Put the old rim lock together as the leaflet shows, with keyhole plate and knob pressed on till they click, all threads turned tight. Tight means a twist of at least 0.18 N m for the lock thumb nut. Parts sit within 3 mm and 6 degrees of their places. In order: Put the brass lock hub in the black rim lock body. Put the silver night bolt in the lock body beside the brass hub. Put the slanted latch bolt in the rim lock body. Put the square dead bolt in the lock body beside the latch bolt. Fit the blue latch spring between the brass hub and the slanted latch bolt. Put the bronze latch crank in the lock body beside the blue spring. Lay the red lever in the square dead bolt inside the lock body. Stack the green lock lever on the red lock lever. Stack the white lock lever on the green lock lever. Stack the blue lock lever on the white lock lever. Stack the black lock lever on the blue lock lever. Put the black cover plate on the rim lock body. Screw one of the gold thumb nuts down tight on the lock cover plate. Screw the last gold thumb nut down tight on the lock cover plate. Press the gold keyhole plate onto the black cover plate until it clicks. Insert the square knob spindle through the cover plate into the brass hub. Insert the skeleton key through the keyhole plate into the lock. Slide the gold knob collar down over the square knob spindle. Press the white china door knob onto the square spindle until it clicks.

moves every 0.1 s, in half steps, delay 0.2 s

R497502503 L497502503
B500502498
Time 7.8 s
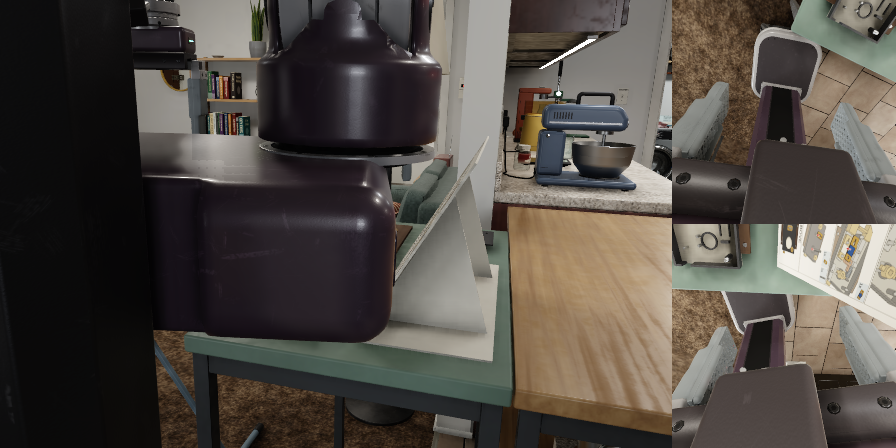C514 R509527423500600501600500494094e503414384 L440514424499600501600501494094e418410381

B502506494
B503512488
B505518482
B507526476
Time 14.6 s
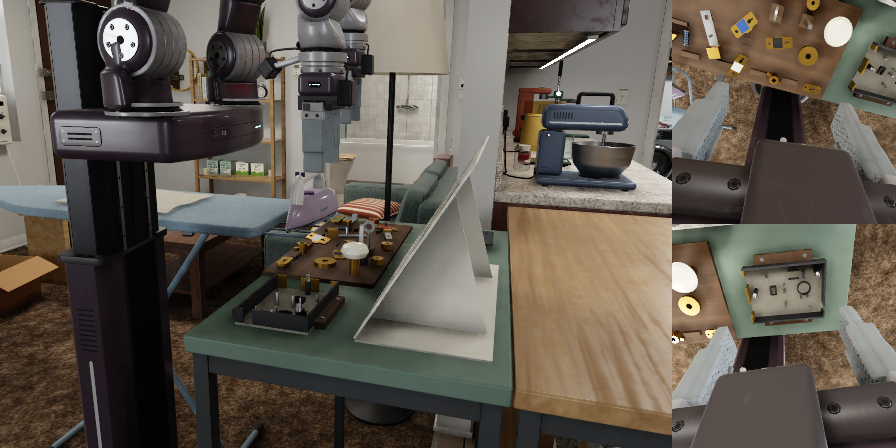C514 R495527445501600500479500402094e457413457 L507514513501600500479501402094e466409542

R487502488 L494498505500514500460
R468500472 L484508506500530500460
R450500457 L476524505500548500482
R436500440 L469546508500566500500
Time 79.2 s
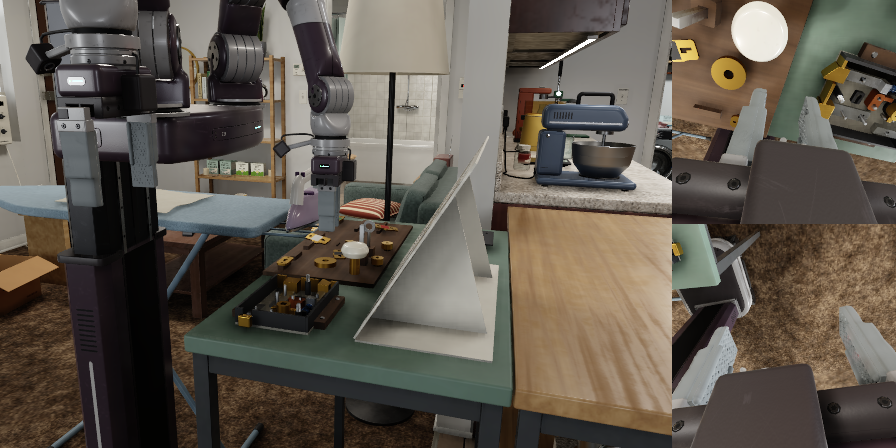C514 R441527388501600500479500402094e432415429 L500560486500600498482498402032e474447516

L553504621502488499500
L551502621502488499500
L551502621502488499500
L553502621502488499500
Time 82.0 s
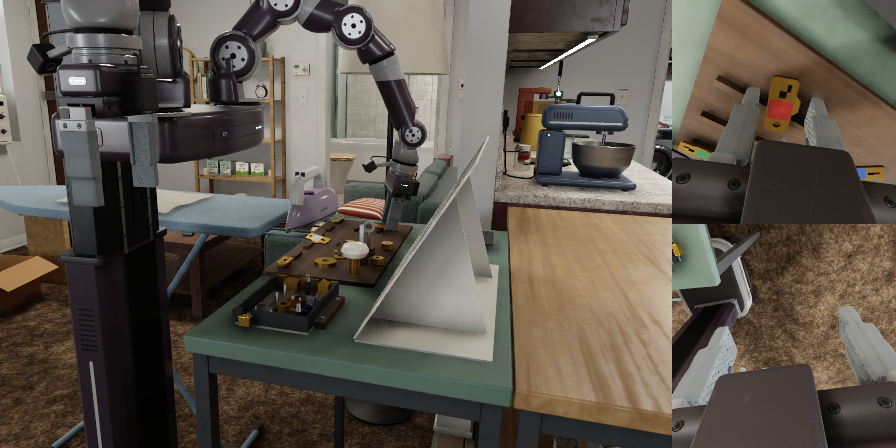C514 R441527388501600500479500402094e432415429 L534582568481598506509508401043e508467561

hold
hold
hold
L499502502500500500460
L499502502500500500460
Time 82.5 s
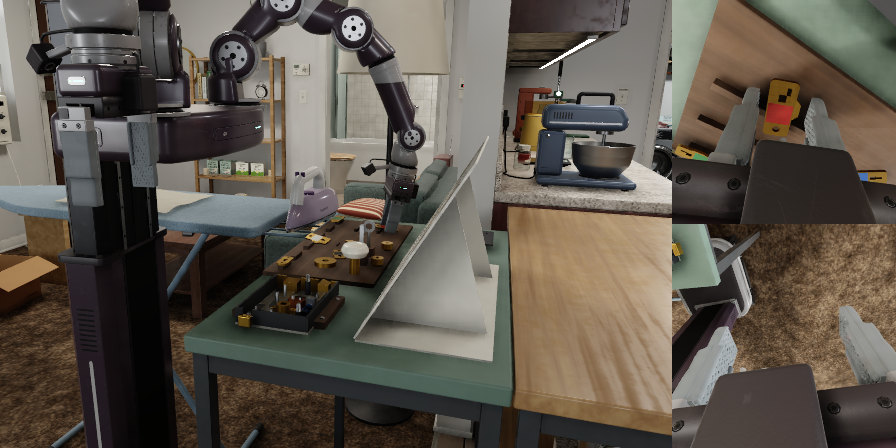C514 R441527388501600500479500402094e432415429 L533583568481598506509508401043e508468562

L499502502500500500472
hold
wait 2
L498492499
L498480499499500498500
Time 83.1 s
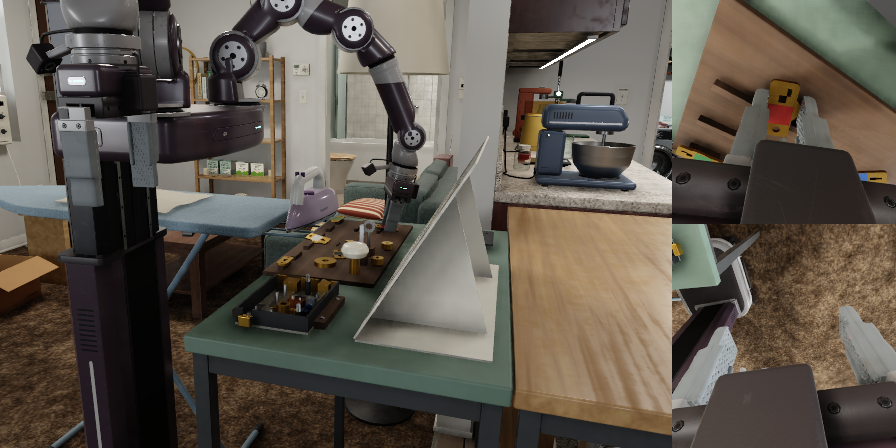C514 R441527388501600500479500402094e432415429 L534583568481598506509508401028e508468562

L500456500496500491500
L499436498494498486500
L496422484493496479500
L487422467492490477500
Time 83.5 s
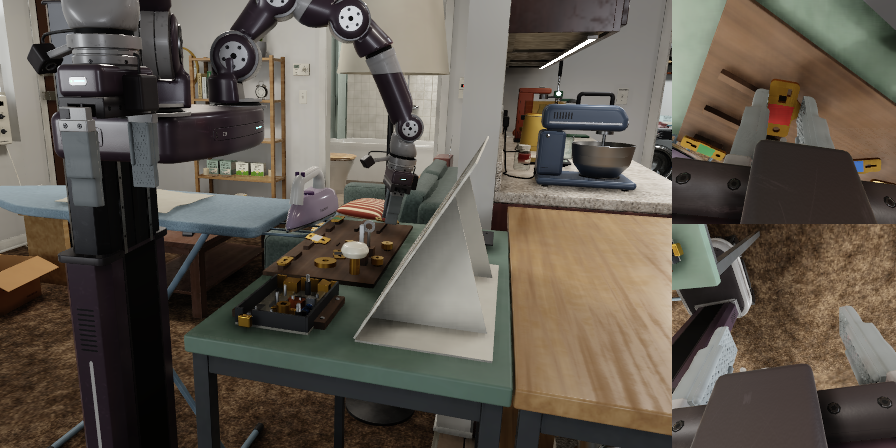C514 R441527388501600500479500402094e432415429 L534574568488599504509505401028e504459562

L471442442494482484500
L457466417498474493500
L447486395498468499500
L439496385498464501500
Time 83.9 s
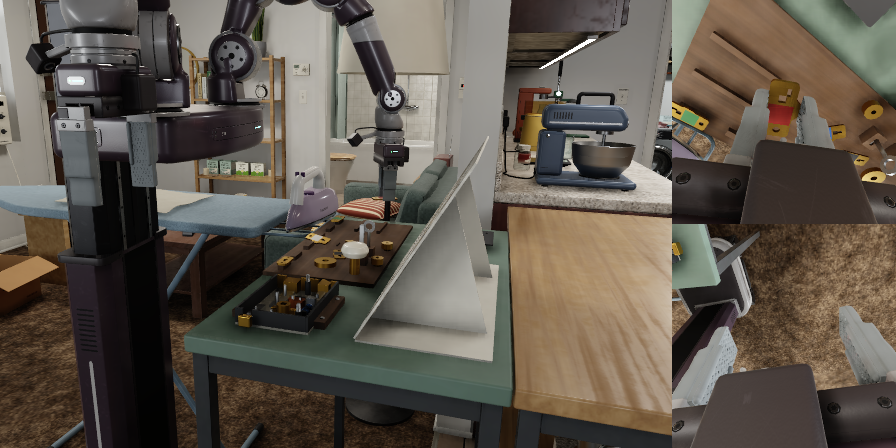C514 R441527389501600500479500402094e432415429 L530562558500600501519501402028e495447559

L437502380498462501500
L433502377498462501500e462494431
L433502377498462501500e459498432
L433502377498462501500e459498432
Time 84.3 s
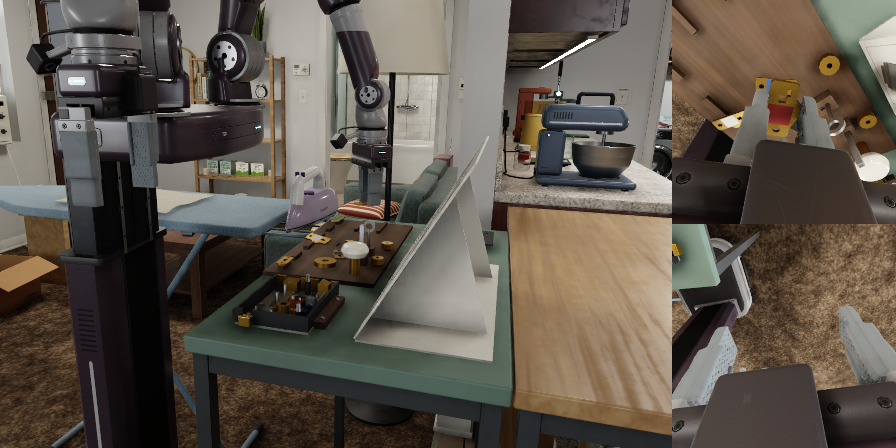C514 R441527388501600500479500402094e432415429 L518560534501600501544501410028e488442545

L433502377496462501500e463500433
Re500498500 L433502377495462503500e461506435
L435502377497462503500e461508435
Re500498500 L435504377498462501500e460516436
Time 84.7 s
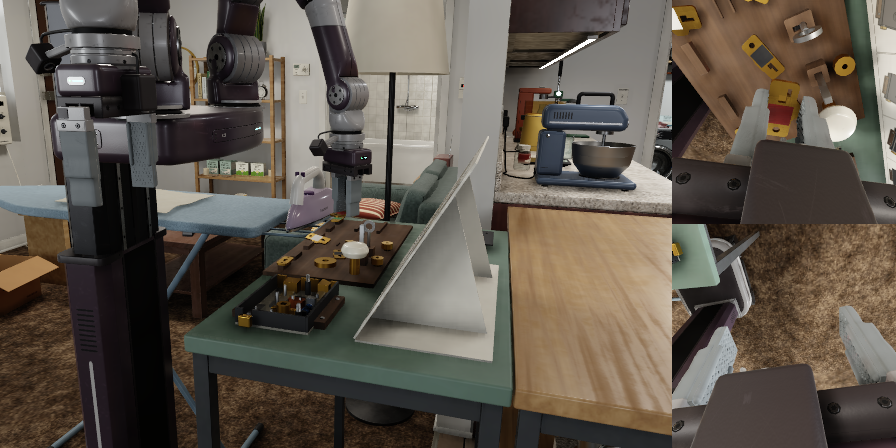C514 R441527388501600500479500402094e432415429 L505560507501600501567500426028e479443530

L435510377498462501500
L435518377498462501500
L438536384498464501500
L442554396496468501500
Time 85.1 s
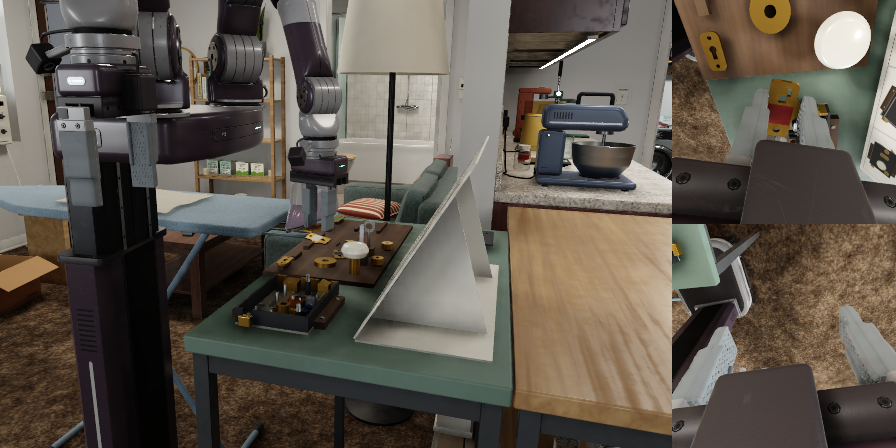C514 R441527388501600500479500402094e432415429 L492561481501600501585500447028e471447515

L455566418496476501500
L468566443496482499500
L484550470
L493530488498496499500
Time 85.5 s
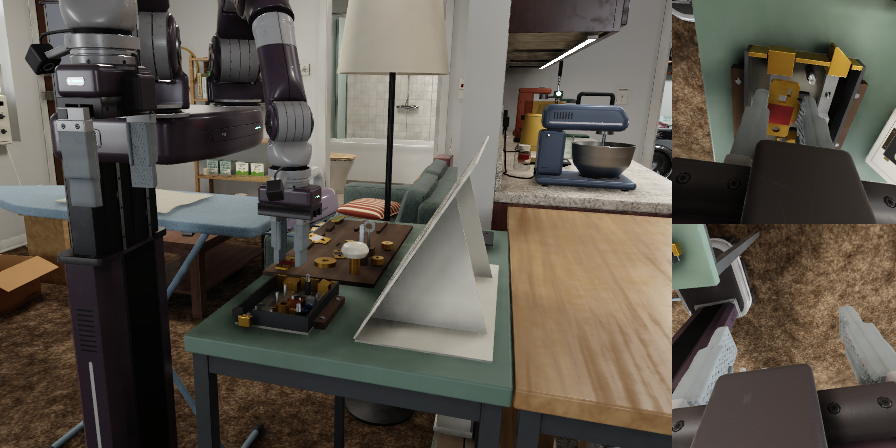C514 R441527388501600500479500402094e432415429 L482572461500600501594500466028e466459501

L497516497
hold
hold
hold
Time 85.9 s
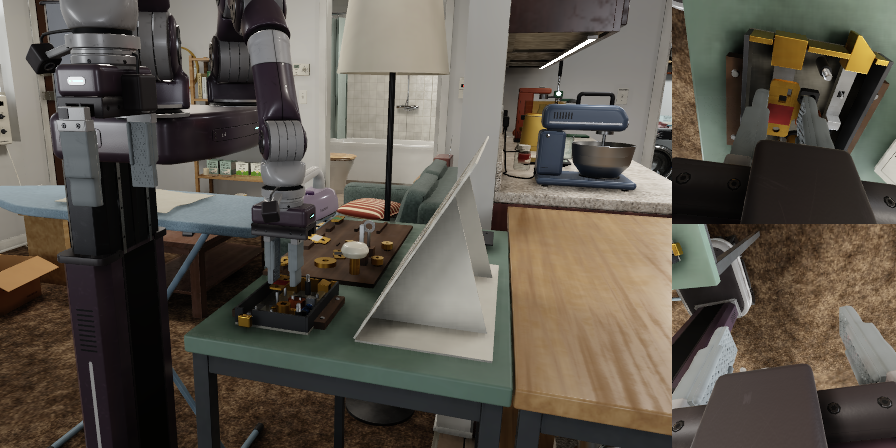C514 R441527388501600500479500402094e432414429 L481578458501600500595499469028e465466497

L499502502
L499506504
L499510504498498499500
L499512504
L499512502
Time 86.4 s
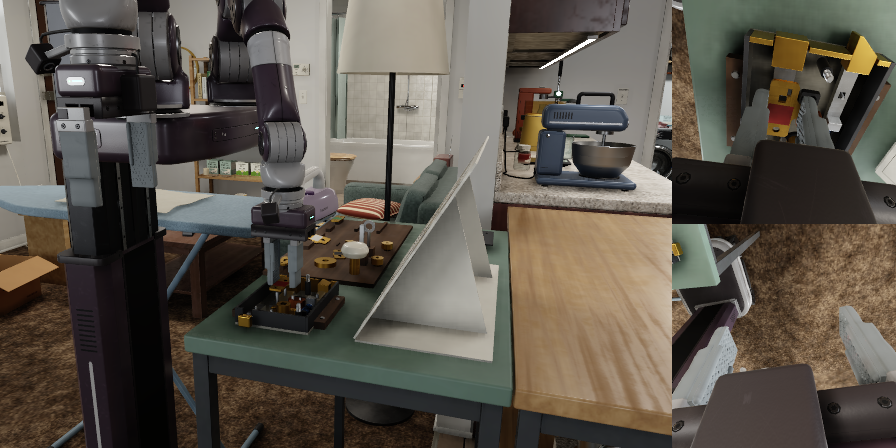C514 R441527388501600500479500402094e432415429 L480579458501600500595499469028e465466497

L499512502
L499512502
L499512502
L500512500
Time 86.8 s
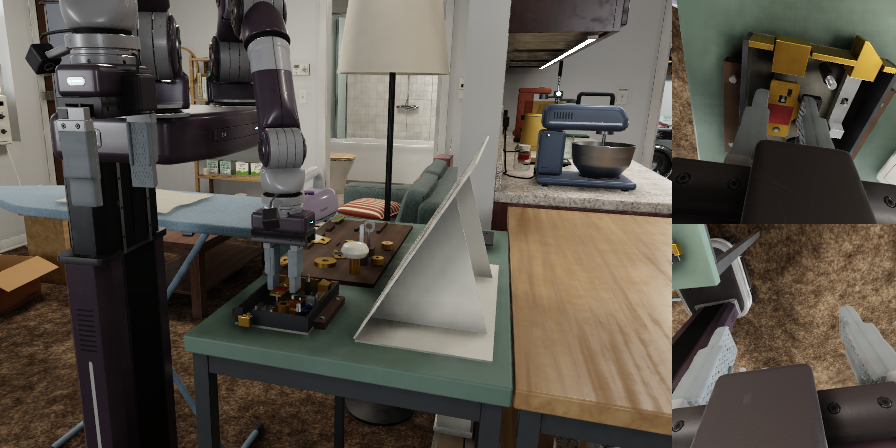C514 R441527388501600500479500402094e432415429 L480581458501600499595499470028e465468497

L499512502
L499510502
hold
L499502502
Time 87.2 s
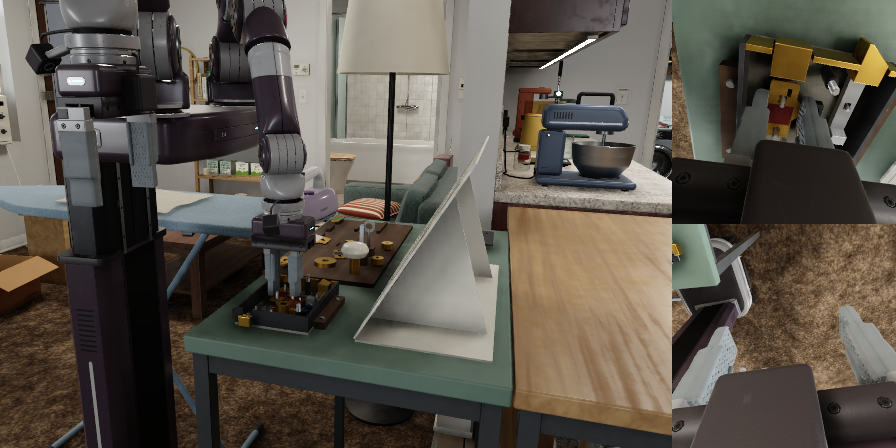C514 R441527388501600500479500402094e432415429 L480583458501600499595499470028e465470496

hold
hold
L499500502500500500514
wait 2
L499502502
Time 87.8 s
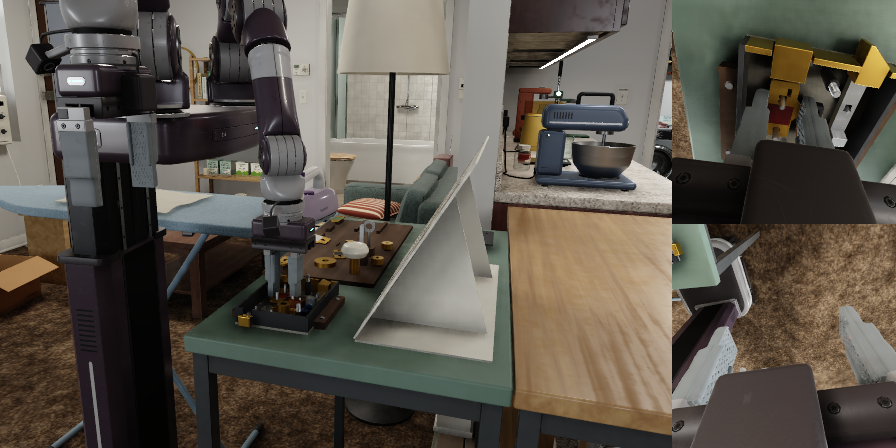C514 R441527388501600500479500402094e432415429 L481583458501600499595499470033e465471496

L499498502
L499488502
L499472502
L499452502
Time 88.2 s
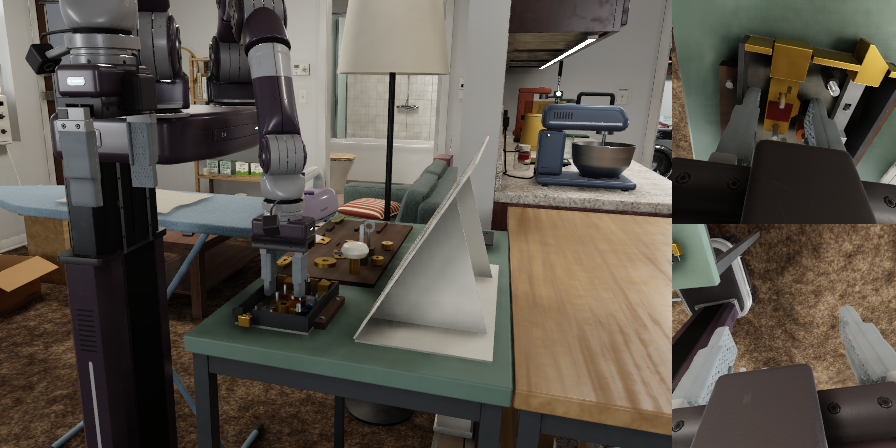C514 R441527388501600500479500402094e432415429 L481583458501600499595499470042e465470496

L500444506
L501450513
L503468532
L509486557
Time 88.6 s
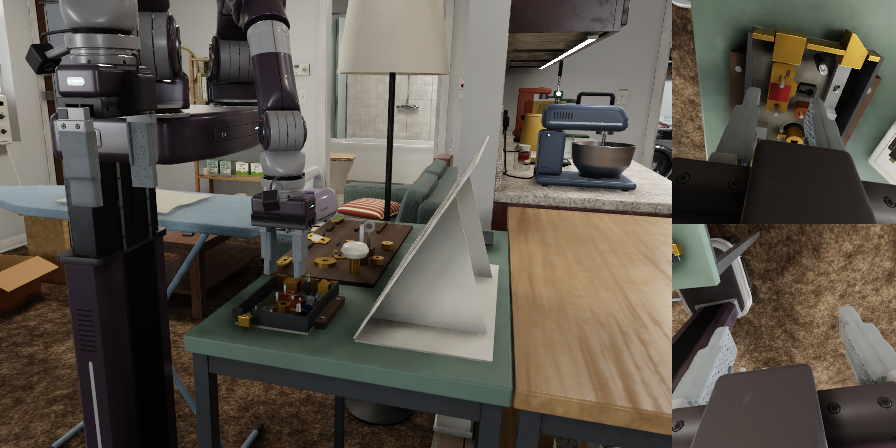C514 R441527388501600500479500402094e432415429 L481573458501600499595499470042e465463499

L516496584
L521500608
L523502623
L523504629
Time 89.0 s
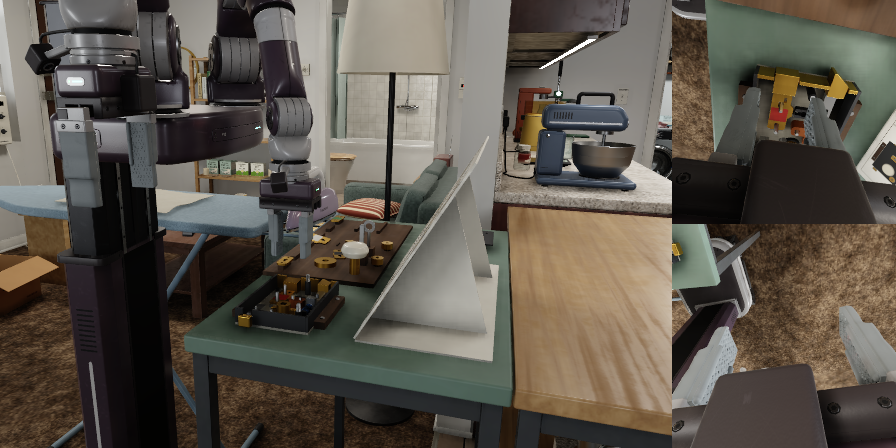C514 R441527388501600500479500402094e432415429 L483569471501600499595499470042e466455505

L523504631
L524502634e524476569
L524502634e525480574
L524504634e524484576
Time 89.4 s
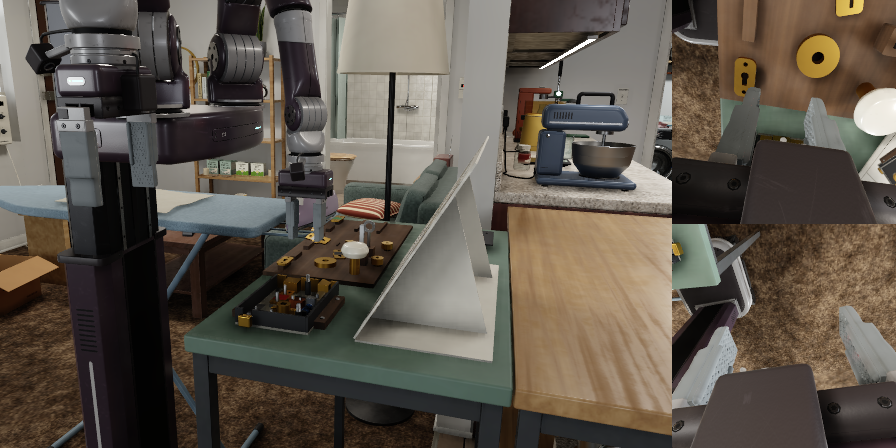C514 R441527388501600500479500402094e432415429 L488569499501600498595499470042e471448518

L524504634e526486576
Re498500506 L524504634e531488580
L524502634e530490584
L524502634e525492588
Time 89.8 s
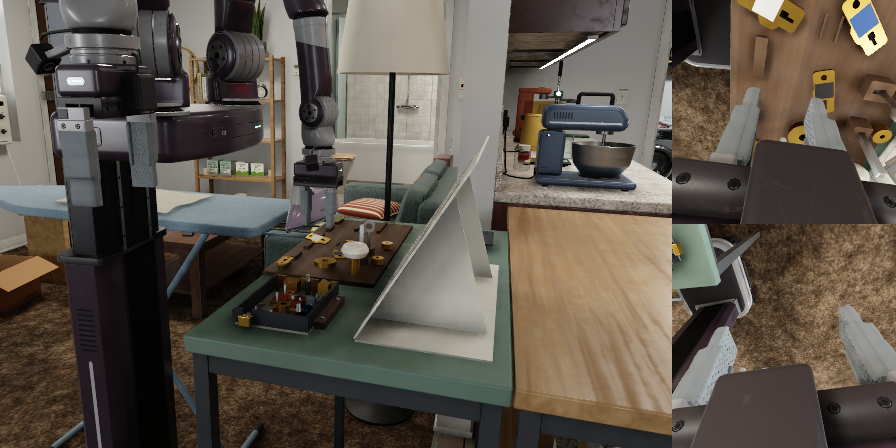C514 R441527388501600500479500402094e432414428 L492569526500600498595499470042e477446534

L524502634e522494592
L523504636504502501500e522496592
L523506636e518498590
Re498500506 L522506633e508502588
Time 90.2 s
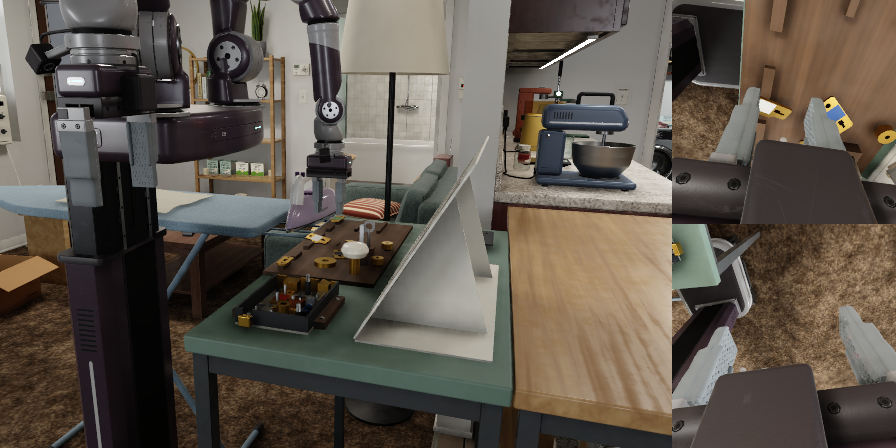C514 R441527388501600500479500402094e432415429 L498569553500600498596499471042e481445553

L522508621
L516516602
L511522576
L507522548
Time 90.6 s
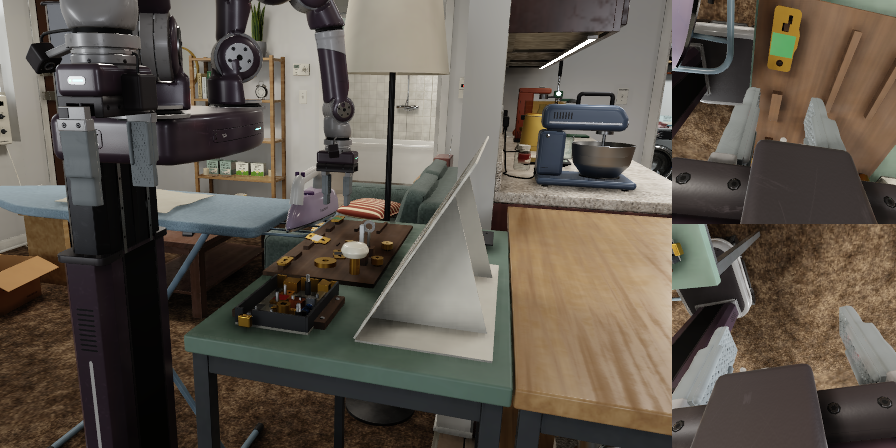C514 R441527389501600500479500402094e432415429 L502570579500600499595500470042e484446571

L505518524
hold
L501504504
hold
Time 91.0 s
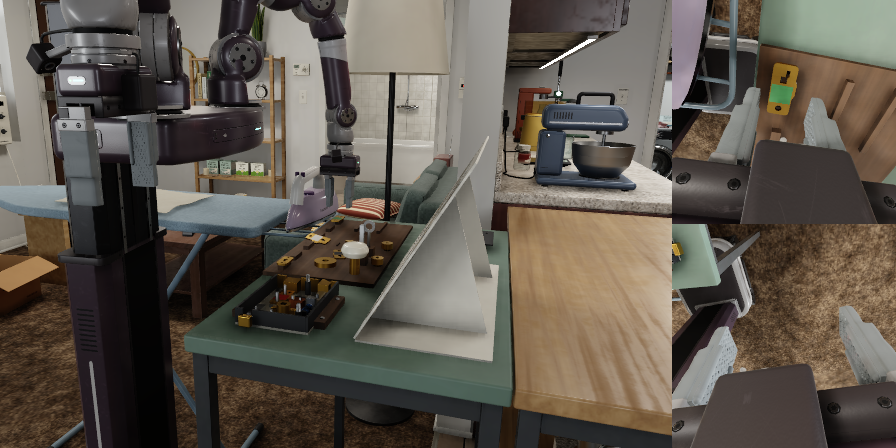C514 R441527389501600500479500402094e432415429 L503574588500600500595500470042e485450579

hold
L498506501
L497510503
L497520503
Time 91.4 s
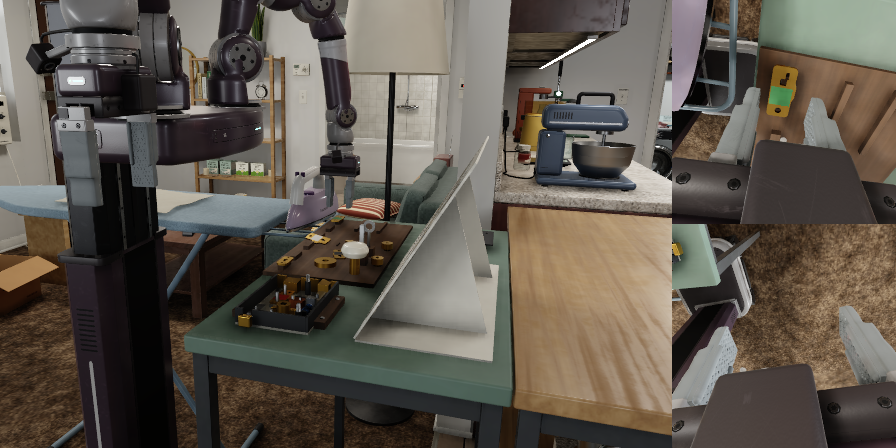C514 R441527389501600500479500402094e432415429 L503574588500600500595500470042e486451579

L498528501
L500530500
L500528500
L499522502
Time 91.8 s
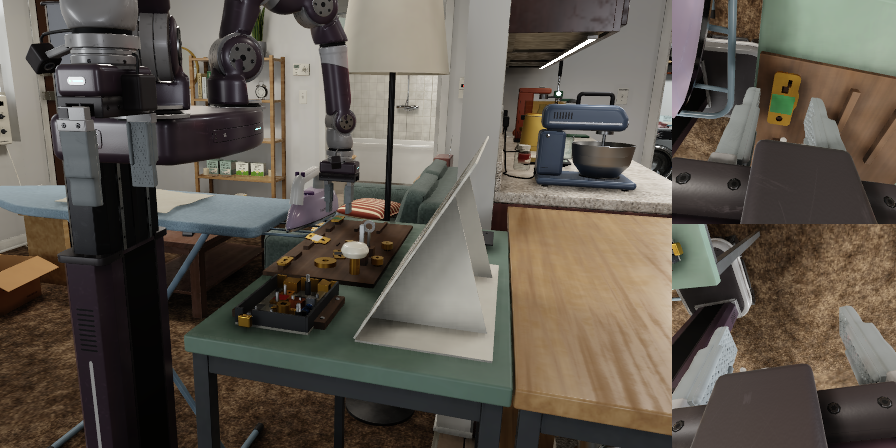C514 R441527389501600500479500402094e432415429 L502578588500600500595500470042e487454580

L499514502
hold
hold
hold
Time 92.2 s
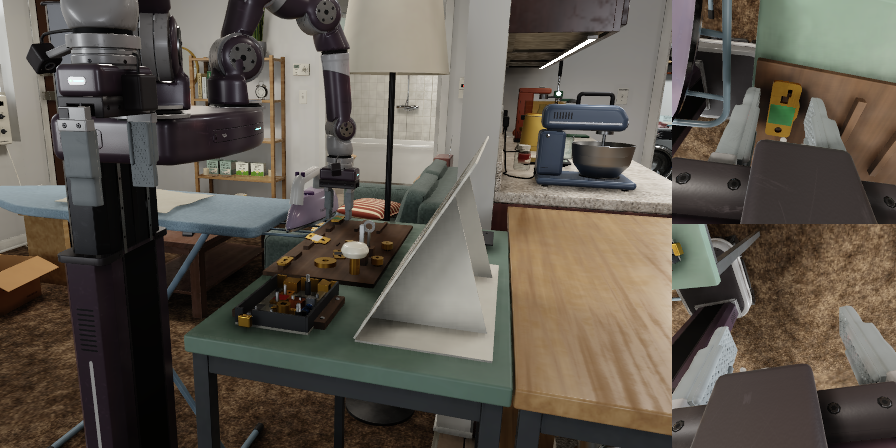C514 R441527389501600500479500402094e432415429 L503582589500600500595500470042e489458581

L498502499500500500460
L500504500498500499460
L499504502498500499475
L499502502500500500500
L499498502
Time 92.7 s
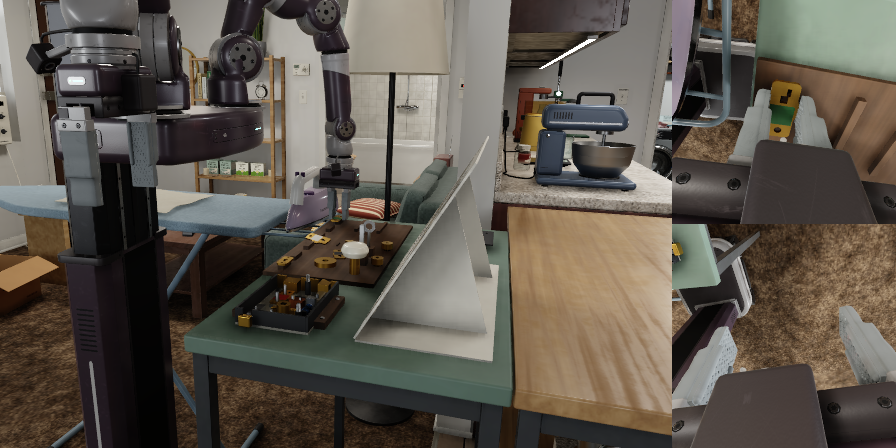C514 R441527389501600500479500402094e432415429 L503582588500600500595500470025e489458581

L500488500
L499470496
L496450486
L491444466e471442465
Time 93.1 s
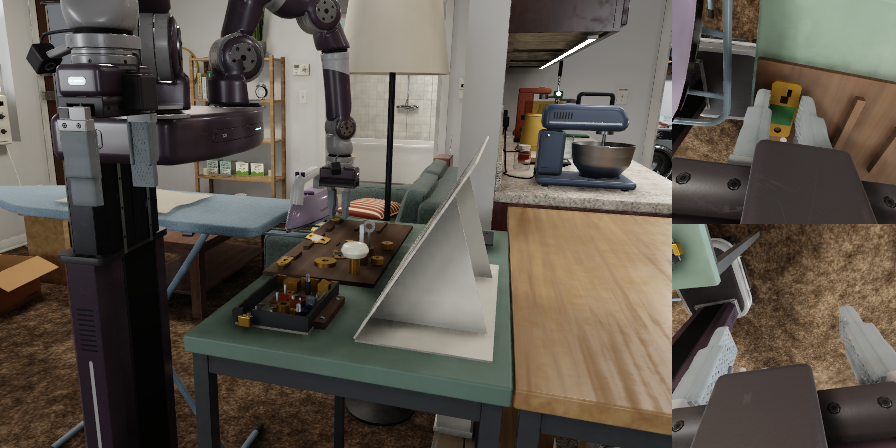C514 R441527389501600500479500402094e432415429 L503580589500600500595500470025e488456581

L486454440e469454449
Re500498500 L482472410e481466436
L477490385e489480424
L474500372
